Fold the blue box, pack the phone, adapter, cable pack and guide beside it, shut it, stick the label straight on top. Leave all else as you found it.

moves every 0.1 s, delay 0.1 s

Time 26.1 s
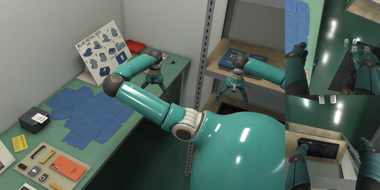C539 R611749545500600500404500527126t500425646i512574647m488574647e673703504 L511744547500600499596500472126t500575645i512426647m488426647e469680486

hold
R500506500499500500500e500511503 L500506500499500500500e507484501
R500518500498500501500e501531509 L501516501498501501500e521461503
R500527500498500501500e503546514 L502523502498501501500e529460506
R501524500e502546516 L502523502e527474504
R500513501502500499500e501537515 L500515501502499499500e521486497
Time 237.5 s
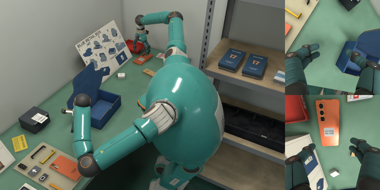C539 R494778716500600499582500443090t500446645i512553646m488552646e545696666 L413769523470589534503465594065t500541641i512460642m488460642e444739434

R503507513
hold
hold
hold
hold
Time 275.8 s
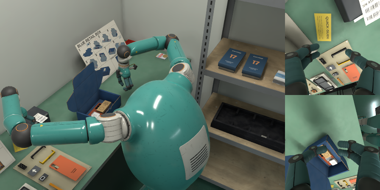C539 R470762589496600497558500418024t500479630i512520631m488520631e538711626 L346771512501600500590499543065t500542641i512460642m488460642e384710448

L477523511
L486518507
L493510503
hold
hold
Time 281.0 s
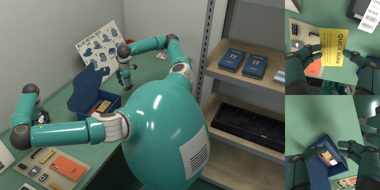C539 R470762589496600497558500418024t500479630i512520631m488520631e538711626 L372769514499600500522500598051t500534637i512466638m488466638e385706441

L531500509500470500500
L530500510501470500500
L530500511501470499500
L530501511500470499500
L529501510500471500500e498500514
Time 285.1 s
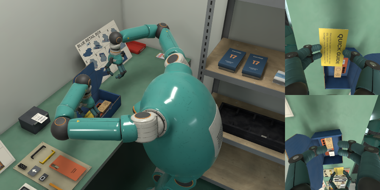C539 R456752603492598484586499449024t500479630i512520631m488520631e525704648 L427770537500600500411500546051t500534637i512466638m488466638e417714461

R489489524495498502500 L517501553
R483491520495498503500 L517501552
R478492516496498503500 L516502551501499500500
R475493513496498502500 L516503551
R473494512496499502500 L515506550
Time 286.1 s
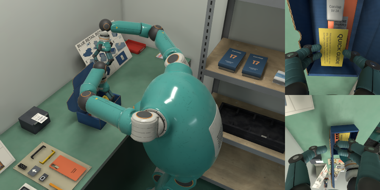C539 R436744619485594469589499455024t500479630i512520631m488520631e518707646 L440786583500600499410501544051t500533637i512466639m488466638e435720509

L499511501
R501500500500500500500 L500507500t500481491i500514496m500514496
L499503499500499500500t500493498i500505499m500505499
Lt500501501i500499501m500499501
Lt500502503i500498503m500498503
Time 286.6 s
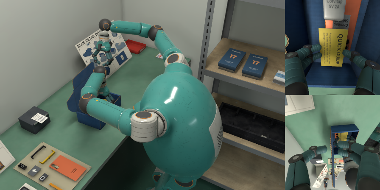C539 R436744619485594469589499455024t500479630i512520631m488520631e517707646 L439791583500600500410500544051t500534637i512465639m488465638e436724509

Lt500503504i500497504m500497504
Li500498503
Lt500502501i500499501m500498501
hold
Lt500501500
L500499500t500501501
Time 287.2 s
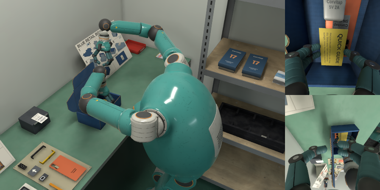C539 R436744619485594469589499455024t500479630i512520631m488520631e517707646 L439791583500600500410500544058t500537641i512462642m488462642e436724509

L500497500
L500492500t500501500i500499500
L501486500t500502500i500498500m500499500
L502475499
L502466497t500502500i500498500m500498500
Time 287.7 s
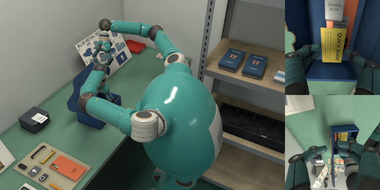C539 R436744619485594469589499455024t500479630i512520631m488520631e517707646 L440786583500600500410500544060t500539641i512462642m488461642e435722509

R500500500 L499459489501500500500t500502500
L494457479502500499500t500500497i500503494m500503494
L487462468503500498500t500493492i500511489m500511489
L481470461504500497500t500489489m500511490
L479475457504500497500i500510494m500511494
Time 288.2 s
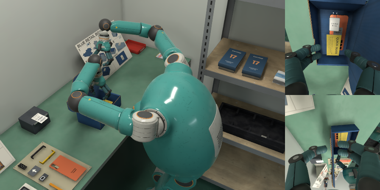C539 R436744619485594469589499455024t500479630i512520631m488520631e517707646 L436765572501600504410499544052t500537637i512468635m488467635e427711498

L479476456504500497500t500495495i500508498m500509498
L478476456504500497500t500498498i500506499m500506499
L478475457504500497500t500497499i500506499m500506499
L477474459504499497500t500495500
L477474463506500497500i500501499m500501499
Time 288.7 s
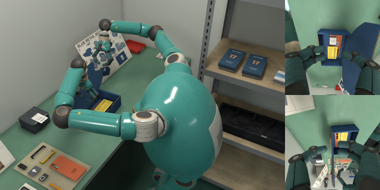C539 R436744619485594469589499455024t500479630i512520631m488520631e517707646 L424751548506599513410500543033t500528629i512478631m488478631e418708470

L479477477513500493500t500491497i500505498m500505498
L482481493521500490500t500496500i500501500m500501500
L484485506525501488500t500496498i500504499m500504499
L486486513526501488500t500492496i500509497m500508497
L487487517526501488500t500499500i500501500m500501500
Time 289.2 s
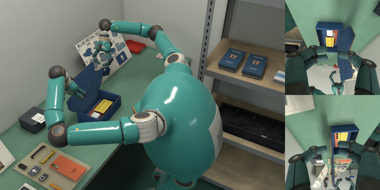C539 R436744619485594469589499455024t500479630i512520631m488520631e517707646 L414739543522586545410500543022t500520628i512481630m488482629e417711448

L487487518526501488500t500502502i500497501m500497501
L487488518526501488500m500494503
L488489518526500488500
L491492515521500490500
L494494511515500493500
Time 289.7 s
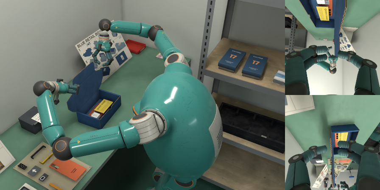C539 R436744619485594469589499455024t500479630i512520631m488520631e517707646 L408732553537549579410499544023t500521629i512480630m488480631e419727446

L497496506508500497500
L499499502503500499500
hold
L500501500
hold
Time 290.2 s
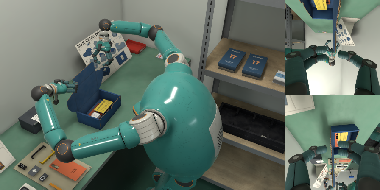C539 R436744619485594469589499455024t500479630i512520631m488520631e517707646 L406730555539539583410498544024t500521629i512480630m488480631e420733448

hold
L502504510499500499500
L505508519499501498500t500495500i500503501m500504500
L507510523t500494500i500504501m500505500
L508510521i500505500
L507507515t500497500i500505500m500505500
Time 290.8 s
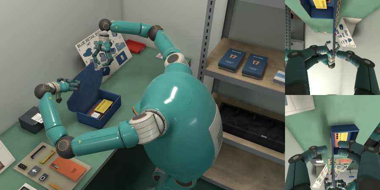C539 R436744619485594469589499455024t500479630i512520631m488520631e517707646 L409734563541539583410500545017t500517629i512483631m488483631e420734453

L505504509t500498500i500505500m500505500
Lt500498500i500505500m500505500
Lt500497500i500505500m500505500
L500500500t500496500i500505500m500505500
L501500499501500502500t500496500i500505500m500505500
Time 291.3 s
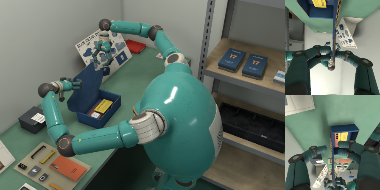C539 R436744619485594469589499455024t500479630i512520631m488520631e517707646 L410735567541539583410500544007t500514630i512489631m488490631e420735456

L507501497505500511500t500496500i500505500m500505500
L513502493510499522500t500496500i500505500m500504500
L519505490516500532500t500499499i500501499m500501499
L523509488520500540500t500496496i500504497m500503497e516528465
L523513489522500544500t500492493i500507494m500505495
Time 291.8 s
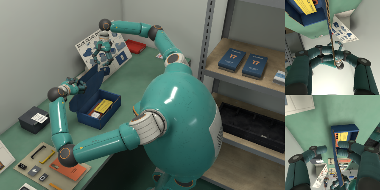C539 R436744619485594469589499455024t500479630i512520631m488520631e517707646 L417736564526536590418458540001t500512630i512492632m488495631e423739447

L520517490522500545500t500490493i500509494m500505496
L516521492522500544500i500510495m500505498
L511523494521500542500m500503499
L505522496517500536500i500508496
L501518499514500530500m500504498
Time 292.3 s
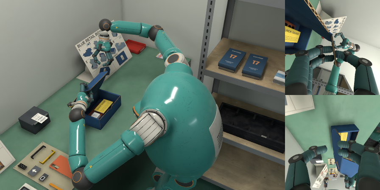C539 R436744619485594469589499455024t500479630i512520631m488520631e517707646 L426743559507509599479403510000t500512629i512494630m488497628e436758432

L499516500513500527500e529535506
L498515501513500525500e536543515
L496515501512500524500e539543524
L495514502512500525500e543542534
L496509502507500513500t500495497i500502499m500503498e526523522
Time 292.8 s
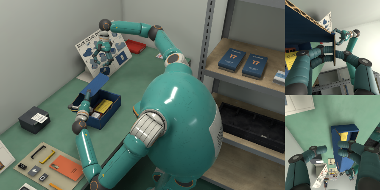C539 R436744619485594469589499455024t500479630i512520631m488520631e517707646 L426749559508488599528405486000t500512629i512496630m488497629e452777437

L498500501496500491500t500501500i500499500m500501500
L499493500489500478500t500502500i500498500m500499500
L499491500487500473500t500503500i500496500m500497500
L498490501486500472500t500503499i500495500m500495500
L495488502486500471500t500506500i500489501m500489501
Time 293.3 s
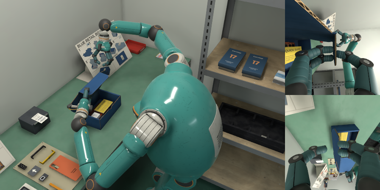C539 R436744619485594469589499455024t500479630i512520631m488520631e517707646 L425747559506498600505400497004t500516630i512493630m488495629e448773436

L493487503485499471500t500510499i500488501m500486501e475473503
L491486503484500469500t500509500e476474509
L488485502484500468500t500507499i500494500m500493501
L488486495487500473500t500501500
L490487487491500481500t500497500m500498501
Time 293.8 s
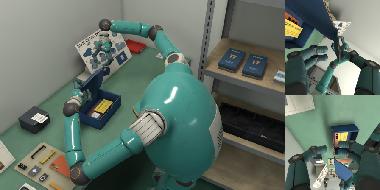C539 R436744619485594469589499455024t500479630i512520631m488520631e517707646 L421740560511521597451416524028t500526629i512481630m488481630e433757437

L492489480494500487500t500495500
L493489476495499491500
L490492479488497492500t500497500
L486495485479494491500
L484497488473491491500
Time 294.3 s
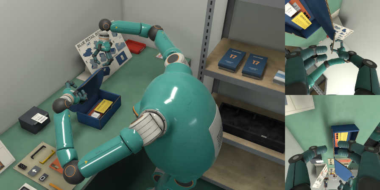C539 R436744619485594469589499455024t500479630i512520631m488520631e517707646 L415735550514536592433435536024t500522629i512480630m488480631e429746431

L482499488470490491500
L482502490469490490500
L483506494469489490500
L484511498469489491500
L484515502470490491500
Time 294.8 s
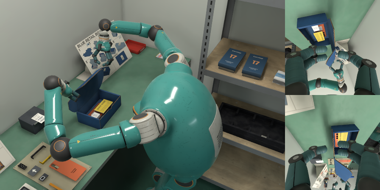C539 R436744619485594469589499455024t500479630i512520631m488520631e517707646 L406738544510579561416474548024t500521629i512480630m488480631e420722440

L487515504474492492500
L491512503481494494500e498482534
L495507501489497497500
hold
L500502500
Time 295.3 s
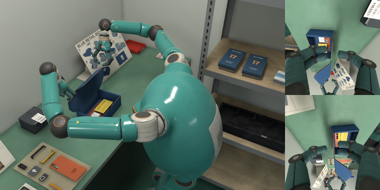C539 R436744619485594469589499455024t500479630i512520631m488520631e517707646 L401744544516594531410501543024t500521629i512480630m488480631e417710459

hold
hold
R499512496 L503512504
R498524492500499500500t500505500i500496500m500496500 L507523508t500496500i500504500m500504500
R496528491i500495500m500495500 L507528509i500505500m500505500
R496523492t500505500i500495500m500495500 L504524509t500496500m500505500
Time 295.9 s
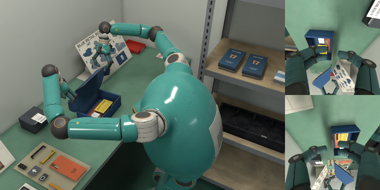C539 R436749617486594469590499456023t500479630i512519631m488519631e517709646 L402750546515594531409501543023t500520629i512481630m488480631e417713460

R498518494t500504500i500495500m500495500 L503518506t500497500i500505500m500505500
R498512496i500495500m500495500 L502511503500500501500t500497500i500505500m500505500
R499506498t500503500i500495500m500495500 L501505502t500497500i500505500m500505500
Rt500503500i500495500m500495500 Lt500497500i500505500m500505500
Rt500504500i500495500m500495500 Lt500496500i500505500m500505500
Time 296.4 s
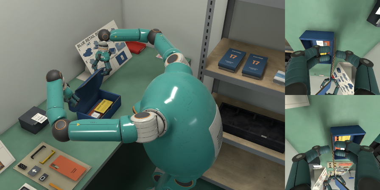C539 R434758614486594469590499456009t500486630i512512631m488512631e516713646 L404758549515594531410500543010t500515630i512488630m488488631e417717461

R501500500500501501500t500504500i500495500m500495500 L501500500500499499500t500496500i500505500m500505500
R503500498499507501500t500504500i500495500m500495500 L503501498501493499500t500496500i500505500m500505500
R506500496497515500500t500502500 L506501497502485498500t500496500i500504500m500504500
R509501493495524500500t500505496i500497497m500496497 L511501497504477497500t500498498i500501499m500502498
R511502490493530501500t500510492i500493495m500492494 L514501497506470495500t500493494i500505496m500506495
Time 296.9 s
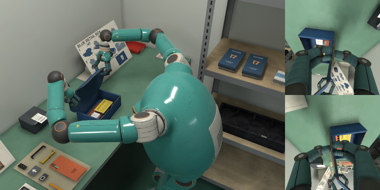C539 R436757614481593469584499446000t500489631i512506631m488507632e520712647 L405758548513593534405501532000t500511630i512494631m488493631e417718458

R511502487490533500500t500514489i500490493m500488491e529491506 L517502499507467491500t500488490i500508494m500511492
R509501485487533499500i500491494e525490504 L518501502508467488500t500486490i500509494m500512492
R507501483484532498500t500514490i500490494m500487492 L518501505509468485500i500509495m500513492
R504502482481531497500t500514491 L517501508509469483500m500512493
R502502481480528495500 L515502510508473481500t500487492
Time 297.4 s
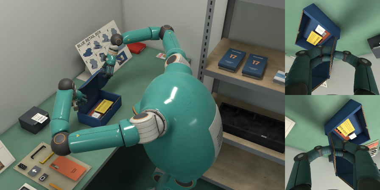C539 R440758607463587467539482410000t500490629i512506630m488506631e533708649 L413759548503587549405518474000t500510628i512494629m488494630e418723447

R499502481480524493500 L513502512507476480500i500512493
R496502482481521492500i500487492 L511502514506478480500
R495503483483519493500i500485490 L509502514505481482500m500513491
R497504486489511502500 L508503511509489492500t500487494i500514490
R501505489495503511500t500514494i500483487 L508504507512497503500i500516488
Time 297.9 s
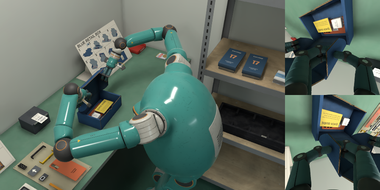C539 R440758599455579458492450414002t500489627i512510634m488507632e536708650 L420759554505579561438550440002t500511627i512491633m488493631e420730446

R506509489499498513500 L510508502511502507500
R510512488500494511500t500514495i500481486 L513511500509505507500e508513485
R511514488502493510500 L514513499507506508500t500488496i500518486m500514490
R511516489504492510500t500513496i500480484 L513514499506507510500
R510517489505492510500 L512516499505508510500t500489498i500519484
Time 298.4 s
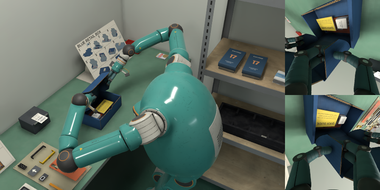C539 R444761595441568457502447415003t500489626i512511635m488507632e546706649 L425762553497568573432553449002t500510625i512489634m488493631e424737437

R509517490505492510500t500512498i500479482 L511516499505508510500
R508518490504491509500 L510516499505509510500t500490501i500521483
R508519491504490509500t500511501 L509517499505509509500
R507518492504490508500 L507516500504509508500
R506517493504491506500t500509503m500487491 L506515500502508508500t500492503i500522481
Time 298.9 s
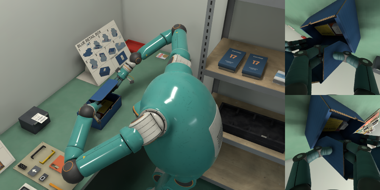C539 R449769593433560455521457412002t500490624i512512635m488507631e551707649 L430770550494560580418543462002t500510623i512489635m488493631e429745430

R505516494504491505500i500478480 L504514500502509507500e501500495
R504514495503491505500t500508504m500486490 L503512500502509505500t500493505i500522480e499496496
R501504496502495501500 L501501502499505502500e496493503
R497492497502499496500t500506506i500478479 L499489505496501499500t500494507i500522479m500514490
R494486498502501494500t500506507i500477478 L497484507495499498500
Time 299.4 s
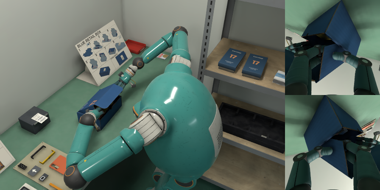C539 R451774593432555452533464413001t500491623i512512635m488507631e553710649 L431775549497556583411536472001t500509623i512489635m488493631e431745426

R493486499502502494500 L496484507495498498500
R493488499502501495500 L496486507496499498500
R494491498501500497500t500506504i500482487m500489492 L498489507497500499500t500495504i500518486m500511492
R495495498t500502501i500493496m500496497 L499494505498501500500t500498501i500507496m500504497
Rt500500499i500501500m500501499 Lt500500499i500499500m500499499
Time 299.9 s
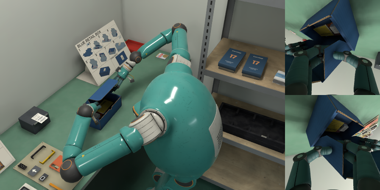C539 R449768594435562456525462411002t500490625i512511635m488506632e551705649 L428769550495562578414538464002t500510625i512489634m488494632e428741430

Rt500498500i500502500m500503499 L501499504t500502499i500498500m500497499
R498501497501498500500t500497501i500503500m500504499 L502499504t500503500i500496500m500496499
R500500496t500496501i500504500m500505500 L503499503t500504502i500496500m500495500
R503499495t500488505i500511496m500512499 L506499501499501500500t500511504i500489497m500488500
R510497493500499498500t500485505i500509495 L512497497499500499500t500513504i500492496m500489499e498496500
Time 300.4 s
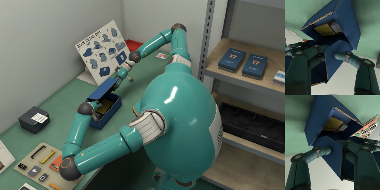C539 R448767593436562455526462411009t500487624i512515635m488510632e550706649 L429768551496562578414537465009t500514624i512485635m488490631e427740431

R516495490499499496500t500484506i500504496m500508499 L518495493498500497500t500515505i500496497m500492499
R520494491499500495500t500487505 L519494490497501495500t500512504i500500498
R521495496498500495500t500492503i500498500 L516494487497501494500t500508503
R519497508497499493500t500499500i500498500 L505497480497500494500
R516498518497499493500t500508498 L495498475496501494500t500496500i500501500
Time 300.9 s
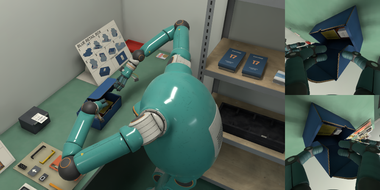C539 R457765589441566453523459412037t500467632i512522631m488520631e555699647 L438765546500565576416542465036t500532631i512479631m488480631e427738429

R509494519500496496500t500512498 L488486476492508499500t500491499i500501500
R502490516505493500500 L484472481487516505500t500499498i500490500m500490500
R498488516508491502500t500506499 L484461489484522508500t500504500i500488501m500487501
R497488517509490502500 L487456497482525509500
R497487517510489502500 L491454506481527511500i500494501
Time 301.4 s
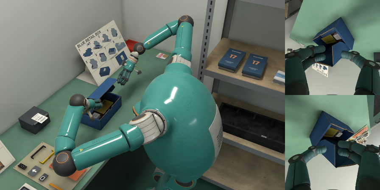C539 R461761598448571452529462412025t500478630i512520631m488520631e559691645 L432754535512578561409534475040t500530630i512473631m488473631e424721426

R498486517510489502500 L494455515480528511500
R498487518510490502500 L498460525480527511500
R498487517509490502500 L502469534482525511500
R498489513508491501500 L508484544485521510500
R498492509506494501500 L512498550488516508500
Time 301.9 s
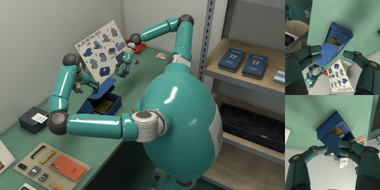C539 R460754608455577456548480415025t500479629i512520631m488520631e559689644 L429733544517596522402513516049t500534631i512468632m488467632e417701461

R499496506503497501500 L514506552490514507500
L514507552491513506500e527481565
L512506543492510505500e529481554
L508504531495507504500
L504503517498504502500
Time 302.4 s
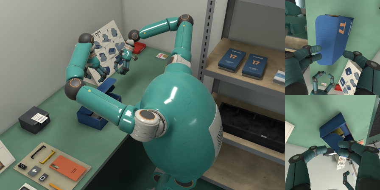C539 R460751611456579458553485417025t500479629i512520631m488520631e559690644 L436734570508600499409508540049t500534631i512467632m488467632e429691498

L500501505500502501500
L499500500
hold
hold
hold
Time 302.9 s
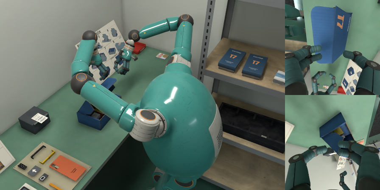C539 R460751611456579458553485417025t500479629i512520631m488520631e559690644 L437735574506600497410507544049t500534631i512467632m488467632e433690503

L503512498501500502500
L507524496502501503500
L508528495502501504500
L508527496502501504500
L508521497504500507500
